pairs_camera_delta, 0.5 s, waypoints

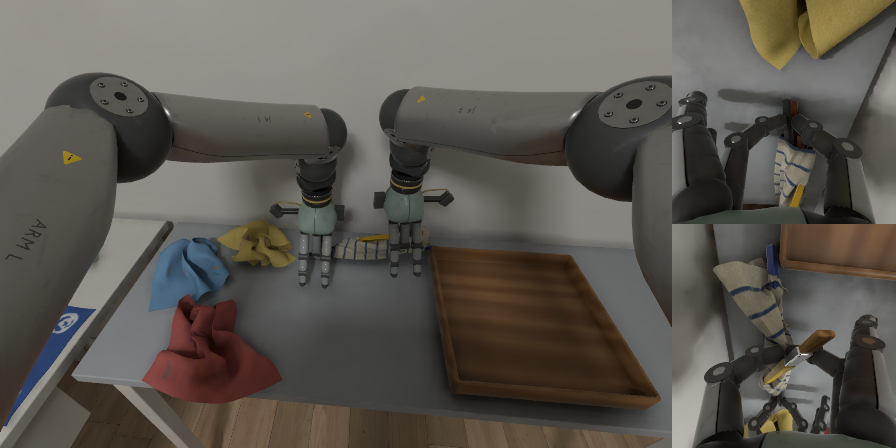R 131 39 712, 0 76 65, 8 65 -76, 0, tips 0 -8 129, 23 86 142, 0 9 131, -23 82 143. L -37 62 737, 0 75 66, 10 -66 75, 5, tips 0 18 143, 23 -88 140, 0 -5 144, -23 -88 140. Base. Camera 552, 0 -76 -66

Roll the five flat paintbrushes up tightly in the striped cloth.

R: position x=+15 y=-6 z=-7 grip=+1 thumb thumb_x=+0 thumb_y=+2 thumb_z=-1 index index_x=+0 index_y=+5 index_z=-4 middle middle_x=+0 middle_y=-5 middle_z=-3 ring ring_x=+0 ring_y=+0 ring_z=+0 | L: position x=+0 y=+2 z=+1 rotation rx=-0.1 ry=-0.1 rz=+0.0 grip=-4 thumb thumb_x=+0 thumb_y=-1 thumb_z=+0 index index_x=+0 index_y=+1 index_z=+0 middle middle_x=+0 middle_y=+3 middle_z=-1 ring ring_x=+0 ring_y=+0 ring_z=+0
